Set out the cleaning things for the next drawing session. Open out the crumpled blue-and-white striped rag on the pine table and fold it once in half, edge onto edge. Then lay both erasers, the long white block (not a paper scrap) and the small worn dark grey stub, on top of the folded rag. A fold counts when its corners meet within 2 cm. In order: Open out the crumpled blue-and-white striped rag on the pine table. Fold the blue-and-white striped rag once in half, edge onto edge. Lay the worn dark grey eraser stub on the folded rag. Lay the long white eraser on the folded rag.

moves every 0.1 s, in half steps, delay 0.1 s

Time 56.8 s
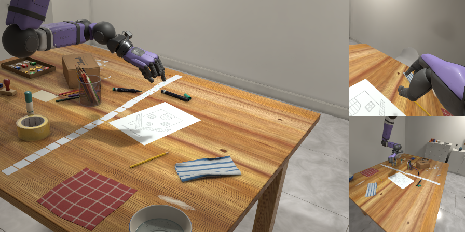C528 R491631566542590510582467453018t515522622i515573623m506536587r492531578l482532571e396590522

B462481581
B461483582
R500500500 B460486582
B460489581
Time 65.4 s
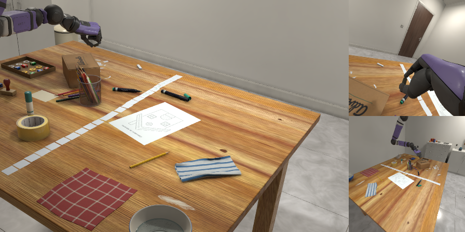C528 R424631655518590540589467532005t516528622i516563622m507532573r492529566l483531558e358590550

Rm500501503 B501499496
B503499489
B505499481
B506498474
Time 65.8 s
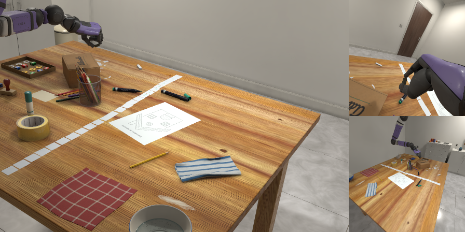C528 R427631653520590540590467530005t516528622i516563622m507533575r492530568l483531560e358590550

B508497466
B510497459
Rm500500501r500499500l501500502 B513498452
B515498446
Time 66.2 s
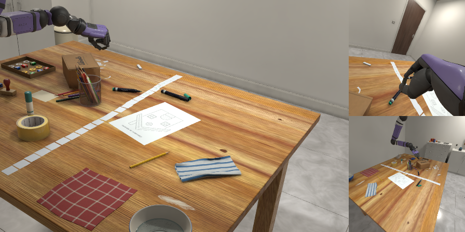C528 R436631644523590537592467520005t516528622i516563622m507533576r492530568l483531560e357590549

B516497441
B518497436
B520498431
B522500427
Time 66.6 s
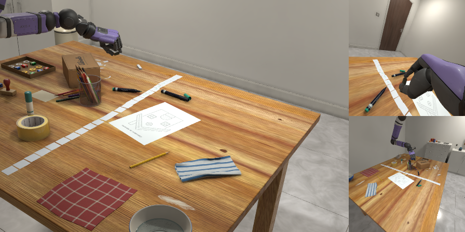C528 R451631628530590532595468503005t516528622i516563622m507533576r492529569l483530561e356590549

B523501423
B524502421
B525504419
B525506418
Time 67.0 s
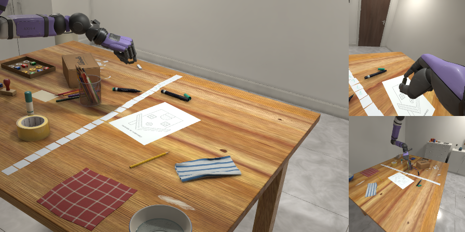C528 R468631604537590524593468481005t516528622i516563622m507533576r492529569l483530561e357590549

B525507417
B525508417
B524510418
R500500500 B522512420
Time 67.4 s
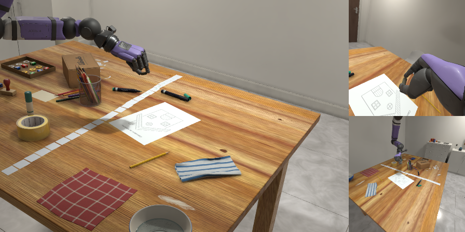C528 R482631576542590514585468458005t516528622i516563622m507533576r492529569l483530561e360590551

B520512423
B518512426
B516512430
Rt501508498i500495499r500500498 B514512434
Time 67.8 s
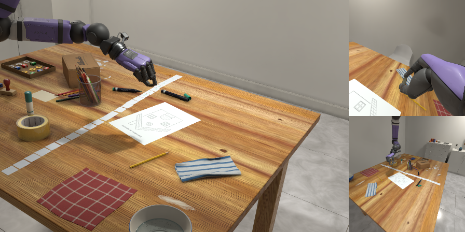C528 R489631551544590504573468439005t516528622i516563622m507533576r492529569l483530561e364590555

B512512439
B511511445
Rm500500499 B509510451
R500500500498500500500t501507498 B507509458
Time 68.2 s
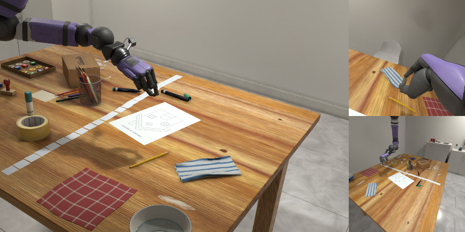C528 R491631531544590496559467426005t516528622i516563622m507533576r492529569l483530561e370590559

R500500502t501508498 B505507465
Rt501507498 B504506472
Rm500500501 B503504479
B502503486
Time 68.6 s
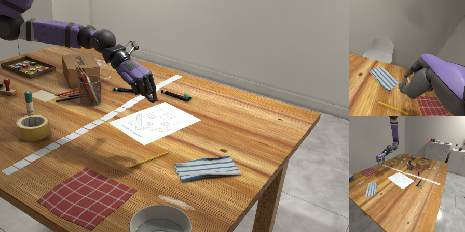C528 R490631523543590491553467422005t517528622i516563622m507533576r492529569l483530561e373590561

hold
hold
hold
hold
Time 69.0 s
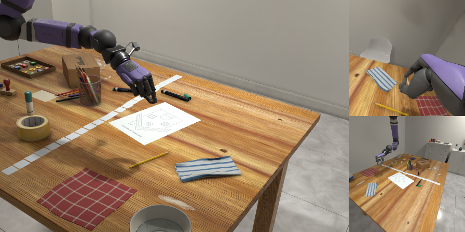C528 R490631521543590491552467421005t517528622i516563622m507533576r492529569l483530561e373590561

hold
R515512493502496501500
R531526486504492505500
R546538480507488508500
R554546473509484510500t500509498i501493499m500500499l500501500
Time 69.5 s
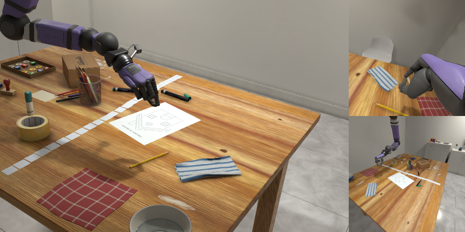C528 R494634520542591493554469422005t517528622i516563622m507533576r492529569l483530561e377592567

R561552469509482510500t500510497i501492498m500499497r500500497l500501499
R567556465511480509500t500512497i501491498m500499496r500500496l501500498
R570560464512480511500t501512497i502489498m500499496r500500496l501500498
R572562463512480513500t501513496i502488497m500500497r500500496l501500498
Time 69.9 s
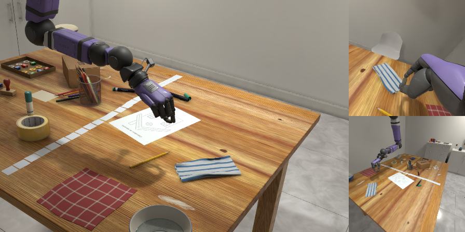C528 R508647513534594506568480429004t516529622i516563622m507533573r492529567l483531559e402599569

R571562466512480513500i502487497m500500498
R569560466512478513500m500500498
R558556472509482510500
R543550476506488506500
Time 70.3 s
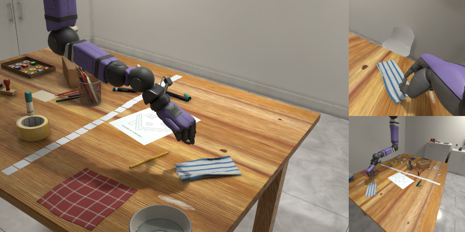C528 R522659507524595518578492438003t516530622i516563622m507533571r492529565l483531557e419601558

R524554490
R513558494501498502500
R504552499
R502538499
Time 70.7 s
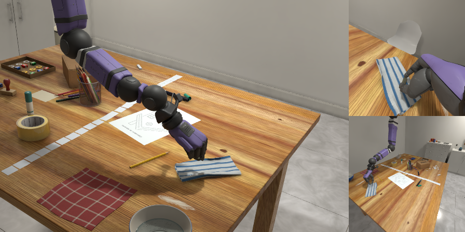C528 R528673503519596522582497443003t516530622i516563622m507533570r492529565l483531557e430599549

R501528502t500510497i501489497
R498524501t500506498i501493498m500500501
R499514498t500505499i501494499m500500503r499500500l501500502
Rm500500504r499500501l501500504
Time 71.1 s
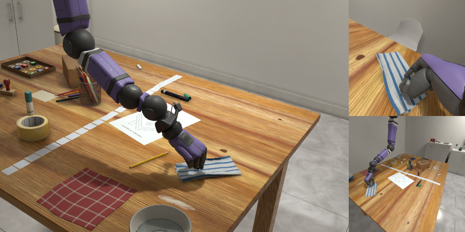C528 R528678503519596522582497443004t516529622i516563622m507533570r492529565l483531557e431599548

R500502500m500501504r499501502
hold
hold
hold
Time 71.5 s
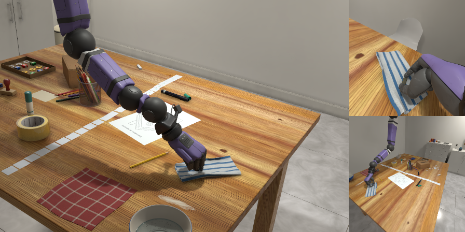C528 R528679503519596522582497443005t516528623i516563622m507533575r492530568l483531560e432598547

Rt500505499i500497500m500500501r500499500l500500501
Rt500502500i500499500m500499500r500500499
Rt500499500i500501500m500500499r500500499l500500499
Rt500498500i500502501m500500499l501500500
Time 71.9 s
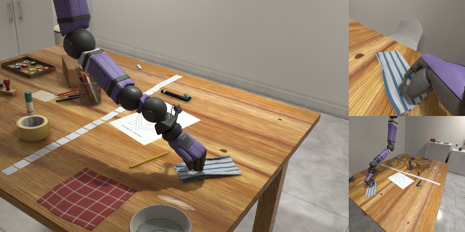C528 R528679503519596522582497443006t516527623i516563622m507533575r492529568l483531560e432598547

Rt500497499i499503500
Rt500496499i499505500m500500501r500500501l500500501
Rt500498499i500505500m500501503r500500503l500500505
Ri500504500m500503505l500501506
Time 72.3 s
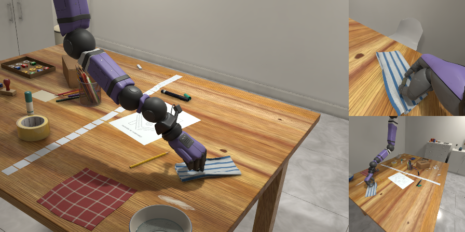C528 R528679503519596522582497443012t516524622i515567623m507533575r492529568l482531560e432598547

Rt500501500m499502509r500501503l500501505
Rm500500506r499501503l500501504
R500496500m500501506r499501503l500501504
R500480500t499501500m500501503r499501503l500501502
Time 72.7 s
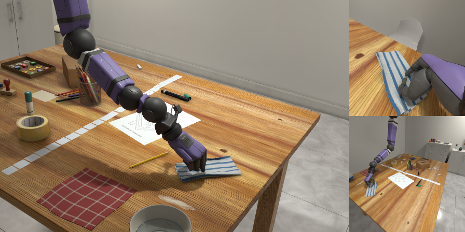C528 R528679503519596522582497443014t516524622i515570623m507535584r492530574l482531566e432598547

R500462500m500501503r500501503l500501502
R504448499l500501502
R509444495r500500502
R517446493500504500500
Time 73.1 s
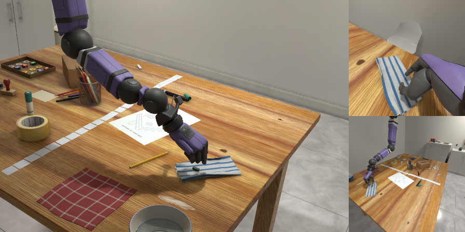C528 R529670503519596522582497443014t515525622i515570623m507536587r491532577l482532569e429599549

R528448487499512502500
R544444480496518507500l501500502
R561436473494524508500
R568434469494526508500l500500501
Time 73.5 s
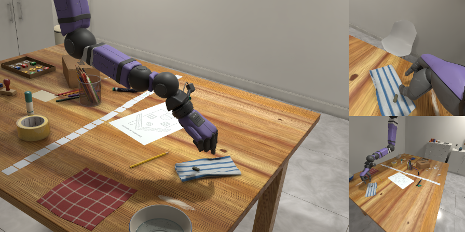C528 R536658499518597518576498435014t515525622i515570623m507536587r491531578l482533570e432599549

R566434469496526507500
R568434469494526508500
R568436471495526510500
R566436471495526510500
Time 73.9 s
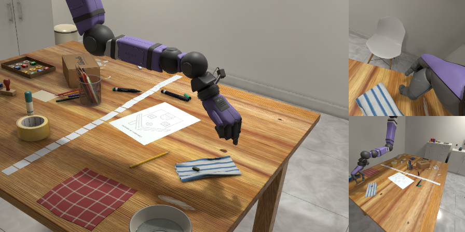C528 R551643492516598511561499421014t515525622i515570623m507536587r491531579l481532570e447594545

R562438471494524508500
R550452478496520507500
R533468486497514505500
R514484491
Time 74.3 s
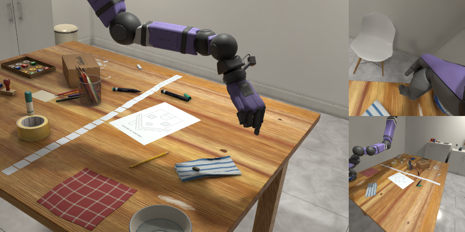C528 R563632486512599507547500412014t515525622i515570623m507536587r491531579l481532570e468583543

hold
hold
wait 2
B500499504
B499498511
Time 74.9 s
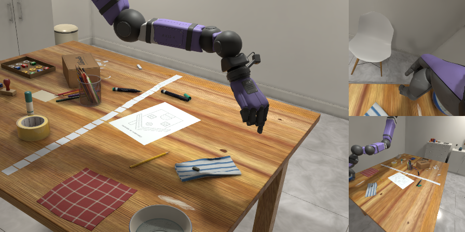C528 R564630486511599506546500411014t515525622i515570623m507536587r491531579l481532570e471580543

B498497519
B497495526
B496494532
B495493539
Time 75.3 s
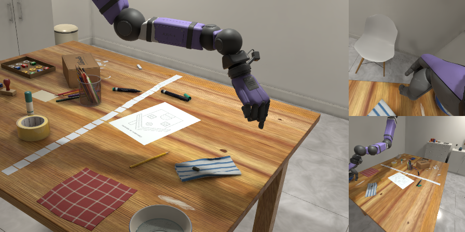C528 R566630494511599507551500414014t515525622i515570623m507536587r491531579l481532570e471580546

B494492546
B493490552
B492489557
B490489562
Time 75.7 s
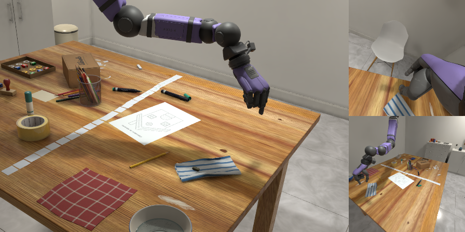C528 R570630518510599508562500421014t515525622i515570623m507536587r491531579l481532570e469580557

B488489567
B487488571
B485487574
B483488577
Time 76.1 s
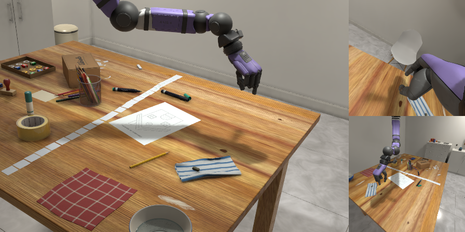C528 R570630555508599510576500435014t515525622i515570623m507536587r491531579l481532570e463580572

R500500502500500500500 B482488580
B482489582
B480490583
B479491584
